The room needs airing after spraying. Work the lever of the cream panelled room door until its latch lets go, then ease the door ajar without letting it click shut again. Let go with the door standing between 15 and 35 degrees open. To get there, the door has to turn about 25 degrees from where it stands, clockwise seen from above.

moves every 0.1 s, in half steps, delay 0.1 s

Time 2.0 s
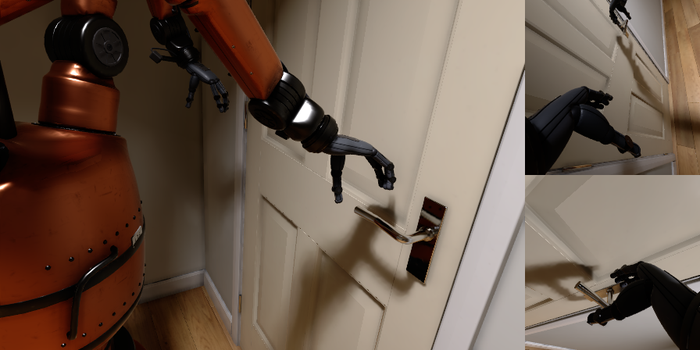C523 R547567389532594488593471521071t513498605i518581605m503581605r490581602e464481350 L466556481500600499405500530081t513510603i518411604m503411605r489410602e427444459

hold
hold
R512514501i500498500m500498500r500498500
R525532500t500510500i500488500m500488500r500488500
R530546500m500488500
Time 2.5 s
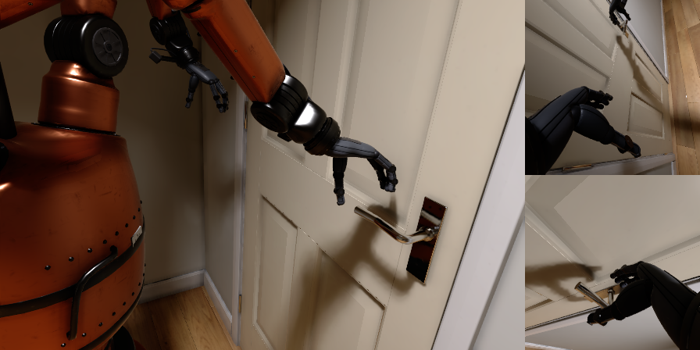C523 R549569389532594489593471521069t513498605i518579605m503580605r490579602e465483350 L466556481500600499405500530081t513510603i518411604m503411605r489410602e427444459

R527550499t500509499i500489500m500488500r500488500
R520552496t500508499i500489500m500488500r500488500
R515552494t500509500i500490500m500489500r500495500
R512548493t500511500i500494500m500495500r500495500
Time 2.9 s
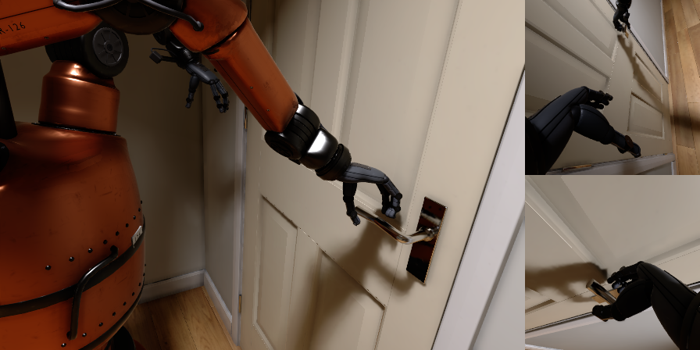C523 R555580389532594488593471520040t513510604i518564606m503564605r490563602e469493351 L466556481500600499405500530081t513510603i518411604m503411605r489410602e427444459

R508544493t500501500r500497500e510538501
R505542493t500505499i500495499m500497499e507534501
R503540494499498498500t500501500i500498500m500499500e508536502
R503532494493498495500t500507499i500496499m500498499
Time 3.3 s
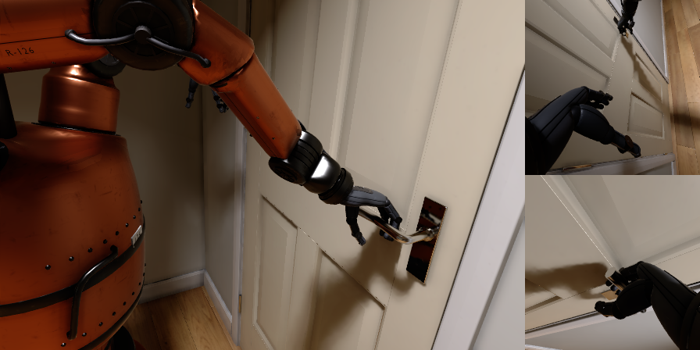C523 R556590387532594488593471521028t513517604i518557605m503559605r490560602e471502352 L466556481500600499405500530081t513510603i518411604m503411605r489410602e427444459

R504522491484500491500t500502500i500502500m500500501
R504520491475500488500t500504500i500499500m500499500
R505524488470498487500t500499500i500502500m500500501
R506528486467498486500i500501500
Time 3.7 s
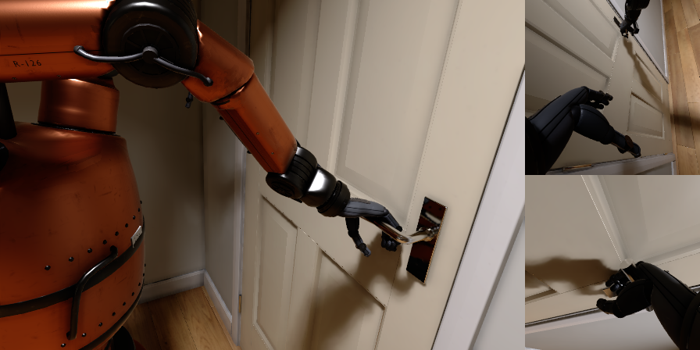C523 R558594385539589476591467526024t513521604i518557605m503558605r490559602e472508355 L466556481500600499405500530081t513510603i518411604m503411605r489410602e427444459

R505528484467500486500t500499500m500501500
R506528481469500485500
R507528480469500485500
R508526477467500486500
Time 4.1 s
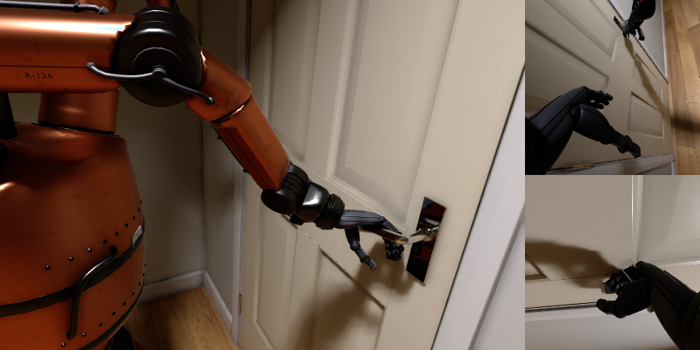C523 R560598381549576458586463534026t513520604i518558605m503559605r490559602e472515361 L466556481500600499405500530081t513510603i518411604m503411605r489410602e427444459

R509526475467498486500
R509524475467498486500
R510524472468500488500
R507520476476500490500
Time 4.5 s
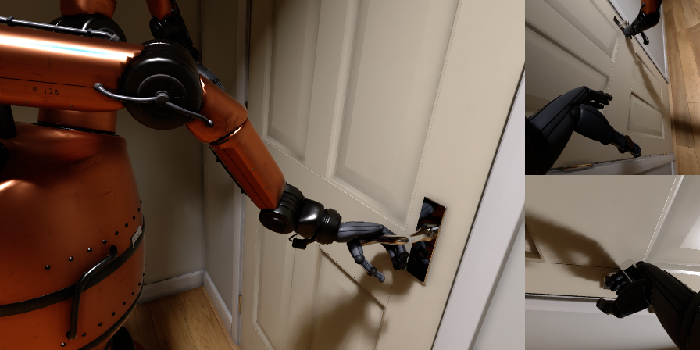C523 R563601377558557441582463544026t513520604i518558605m503559605r490559602e470526367 L466556482500600499405500530081t513510603i518411604m503411605r489410602e427444459

R503516480483500493500 L502498499
R495514482491502496500
R489514483
R490512485497502499500
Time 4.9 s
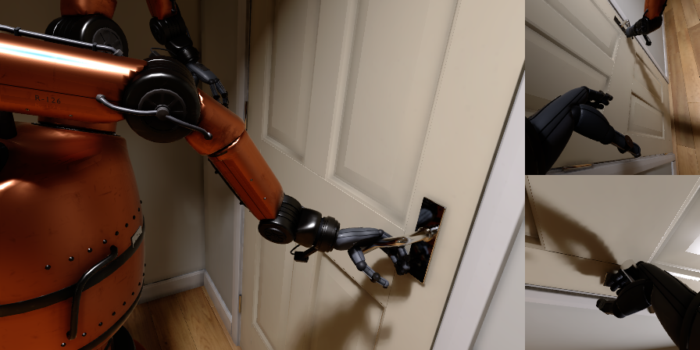C523 R563601375559550437580463546026t513520604i518558605m503559605r490559602e470529368 L466556482500600499405500530081t513510603i518411604m503411605r489410602e427444459

hold
R501512490
hold
hold
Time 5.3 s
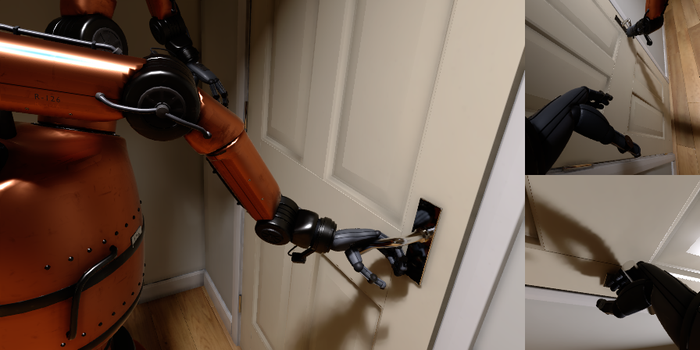C523 R562601375559550437580463546026t513520604i518558605m503559605r490559602e470528368 L466556482500600499405500530081t513510603i518411604m503411605r489410602e427444459

R492512486498502501500
R482510483499504503500
R473510483505506504500
R466508487509506504500
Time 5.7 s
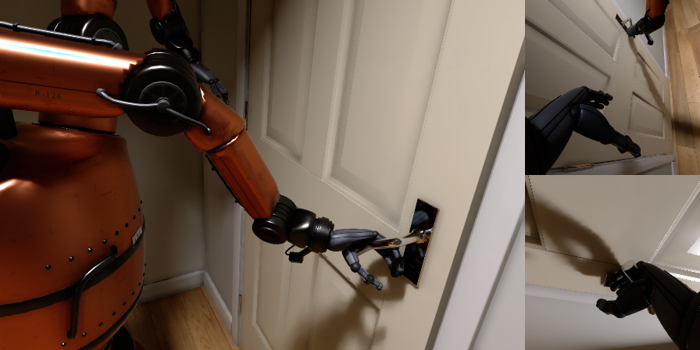C523 R559601374557551436582464544026t513520604i518558605m503559605r490559602e470527368 L466556482500600499405500530081t513510603i518411604m503411605r489410602e427444459

R459502492517508507500
R453500498525510512500
R449496498527510513500
R444494498527510513500
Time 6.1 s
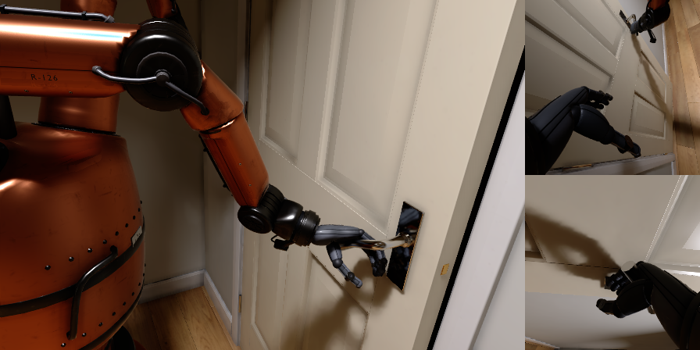C523 R550600374550564441587463534026t513520604i518558605m503559605r490559602e471517366 L466556482500600499405500530081t513510603i518411604m503411605r489410602e427444459

R443492499527510513500
R441490500529510512500
R439490501529512512500
R436488500527512513500
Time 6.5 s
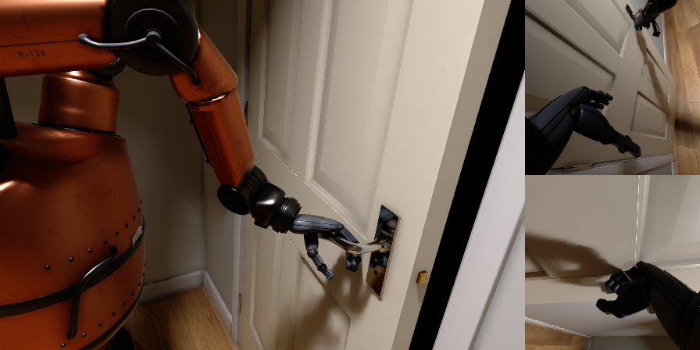C523 R538598374540579453592466520026t513520604i518558605m503559605r490559602e471505360 L466556481500600499405500530081t513510603i518411604m503411605r489410602e427444459

R436490498523512513500
R437492497517512511500
R438496495510512510500
R438498495507512508500
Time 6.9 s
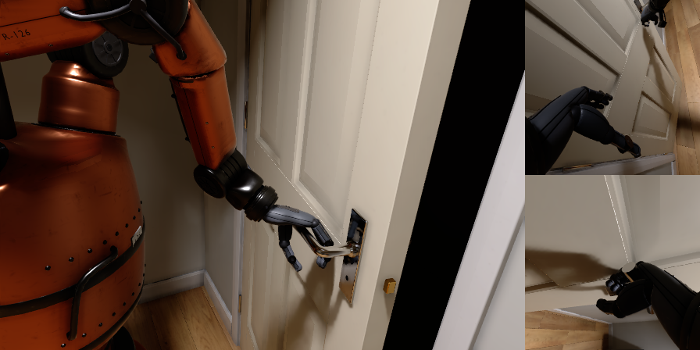C523 R524596374529588463596472507026t513520604i518558605m503559605r490559602e470496353 L466556481500600499405500530081t513510603i518411604m503411605r489410602e427444459

R439500496504512507500
R439500496505512509500 L500500500
R440498498505512509500e493482504
R442498497505512509500
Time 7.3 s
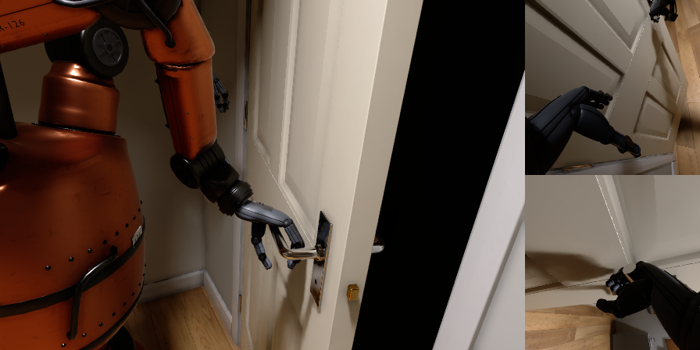C523 R510595373519592465598478496026t513520604i518558605m503559605r490559602e468491352 L466556481500600499405500530081t513510603i518411604m503411605r489410602e427444459

R445498500504512507500
R448498501504510507500
R451498501504510507500
R455496501506510506500
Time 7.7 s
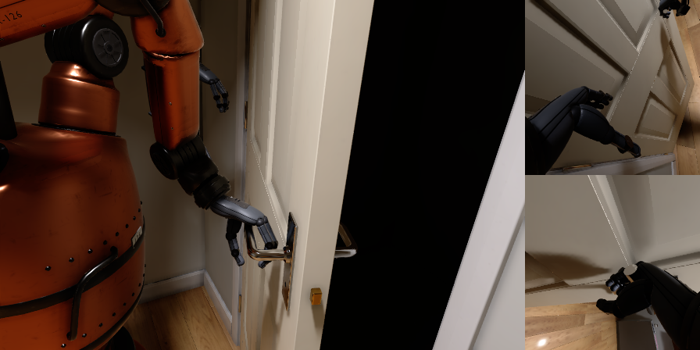C523 R500595373513594467598483489026t513520604i518558605m503559605r490559602e467489352 L466556481500600499405500530081t513510603i518411604m503411605r489410602e427444459

R461496503506508506500
R465496503506506506500
R471494504506506503500
R477494503506506503500
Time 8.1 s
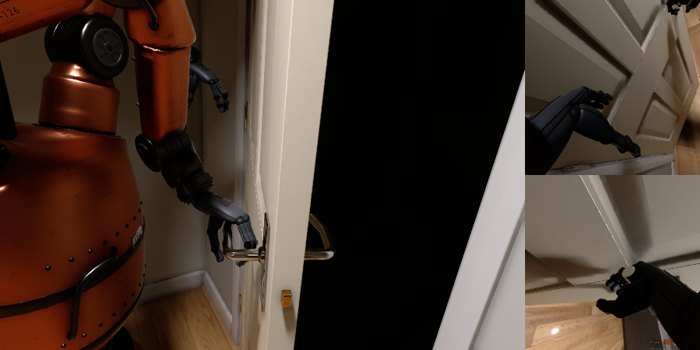C523 R492594373507595471598487483026t513520604i518558605m503559605r490559602e467487351 L466556481500600499405500530081t513510603i518411604m503411605r489410602e427444459

R483496502506504503500
R489496501505502502500
R494496501
hold
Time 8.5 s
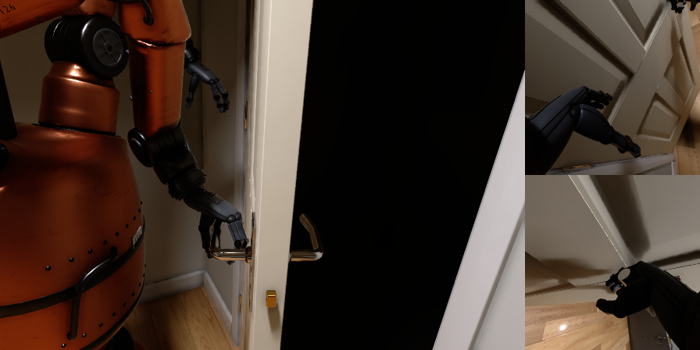C523 R489593374505597475597490480026t513520604i518558605m503559605r490559602e466486350 L466556481500600499405500530081t513510603i518411604m503411605r489410602e427444459

hold
hold
R495490503504500500500t500487500i500513500m500512500r500511500
R491482505509502500500t500475500i500525500m500521500r500519501
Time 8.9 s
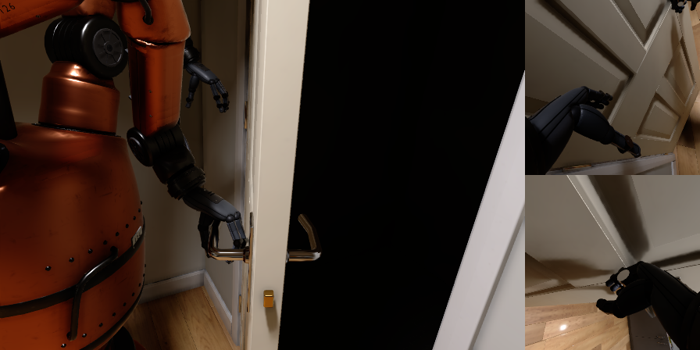C523 R489593374505597475597490480026t513520604i518559605m503559605r490560602e466486349 L466556481500600499405500530081t513510603i518411604m503411605r489410602e427444459

R489478506t500474500i500526500m500528500r500527500
R489474506503502501500t500480498r500520499
R493468508t500490498i500508498r500512499
R496464509
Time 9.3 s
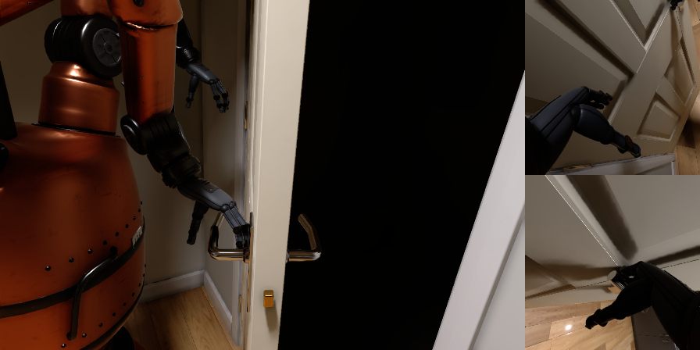C523 R486588375505598479597491478080t513492604i518587605m503588606r490587603e464482348 L466556481500600499405500530081t513510603i518411604m503411605r489410602e427444459

R496456509
R497446511i500503499
R493438513
R487436514
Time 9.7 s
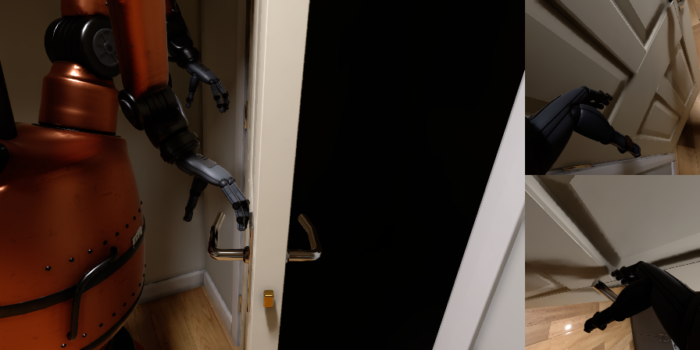C523 R486577378504598479597491478080t513489603i518586605m503589606r489590603e460474347 L466556481500600499405500530081t513510603i518411604m503411605r489410602e427444459

R473440512
R461444512
R451452510
R447460508
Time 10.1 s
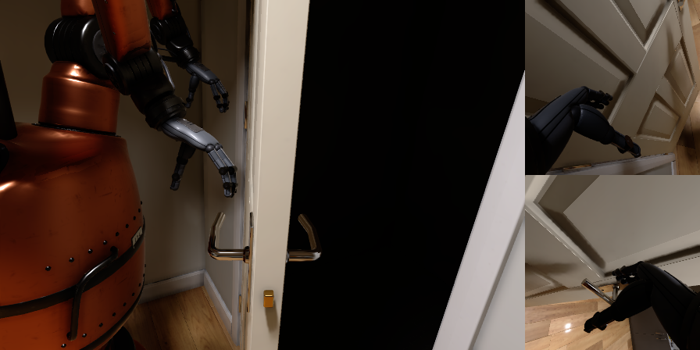C523 R477563381505598479597491478080t513489603i518588605m503589606r489590603e449461346 L466556481500600499405500530081t513510603i518411604m503411605r489410602e427444459

R450472504
R458480502
R473490501
hold
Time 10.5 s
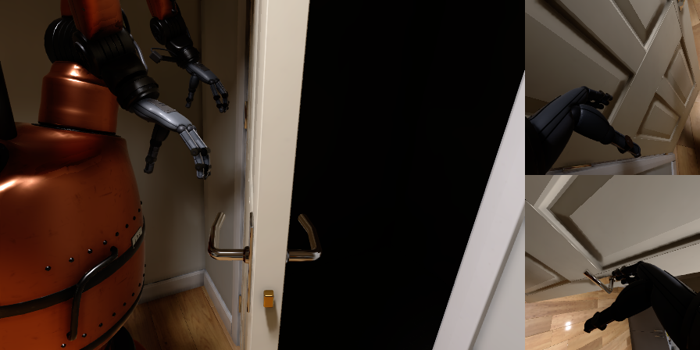C523 R469559381505598479597491478080t513489603i518588605m503589606r489590603e445457346 L466556481500600499405500530081t513510603i518411604m503411605r489410602e427444459

R500500500
hold
hold
hold
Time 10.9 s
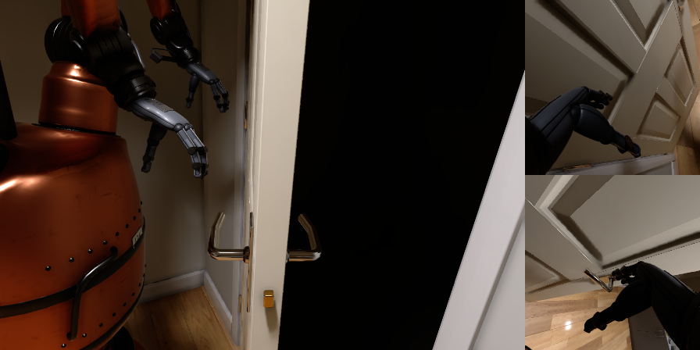C523 R469559381504598479597491478080t513489603i518588605m503589606r489590603e445457346 L466556481500600499405500530081t513510603i518411604m503411605r489410602e427444459

hold
hold
hold
hold
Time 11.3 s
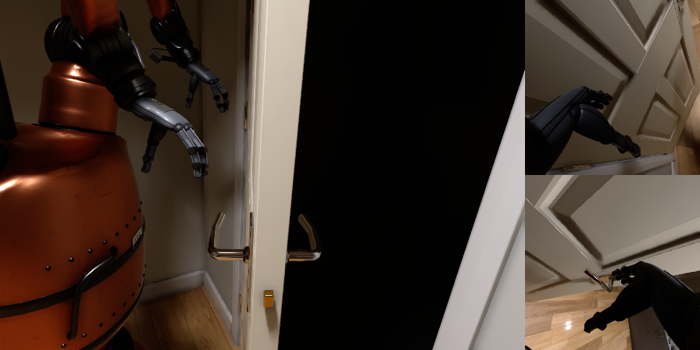C523 R469559381504598479597491478080t513489603i518588605m503589606r489590603e445457346 L466556481500600499405500530081t513510603i518411604m503411605r489410602e427444459

hold
hold
hold
hold
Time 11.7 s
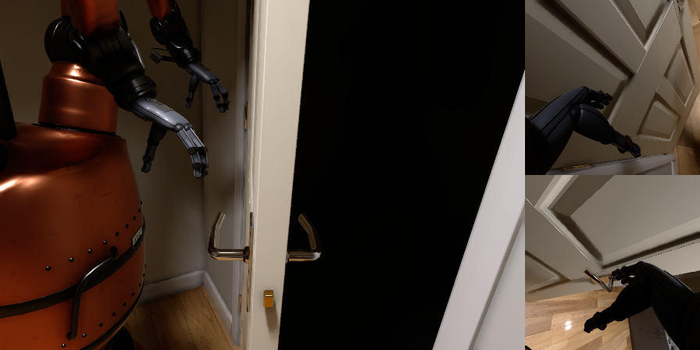C523 R469559381504598479597491478080t513489603i518588605m503589606r489590603e445457346 L466556481500600499405500530081t513510603i518411604m503411605r489410602e427444459

done
